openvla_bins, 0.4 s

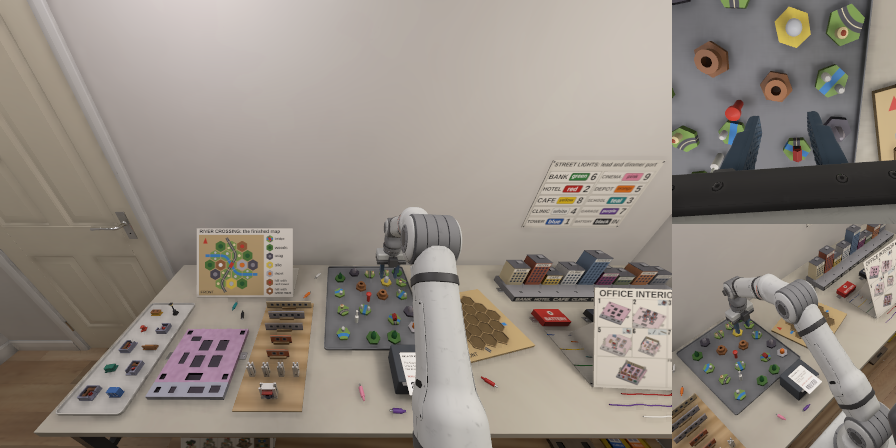R 214 208 917, 1 87 49, 100 0 -1, 44. Base. Camera 770, 0 -87 -50

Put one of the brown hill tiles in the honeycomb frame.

120 161 158 128 128 128 101 128 128 128
